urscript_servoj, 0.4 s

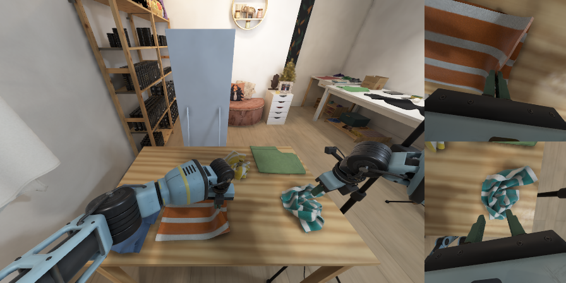R joints 128 75 -122 114 -101 67 28, 453 -418 480, 26 -3 -97, 21 -97 9, 46. L joints 82 -2 -83 64 -116 89 62, 493 -44 350, 1 5 -100, -5 -100 -5, 4. Torso joints 480. Base. Head -3 34. Camera 149 -4 920, 82 -4 -57, -5 -100 0
servoj([2.2353, 1.3158, -2.1350, 1.9857, -1.7585, 1.1676, 0.4818]) # right
rq_move(149) # right
servoj([1.4360, -0.0299, -1.4446, 1.1217, -2.0308, 1.5482, 1.0900]) # left
rq_move(245) # left
set_torso([0.480])
set_base([0.000, 0.000, 0.0000])
set_head([-0.0509, 0.6020])

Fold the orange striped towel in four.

servoj([2.2353, 1.3150, -2.1349, 1.9862, -1.7590, 1.1685, 0.4831]) # right
servoj([1.4609, 0.1084, -1.3866, 1.3032, -1.9776, 1.5839, 1.1046]) # left
rq_move(255) # left
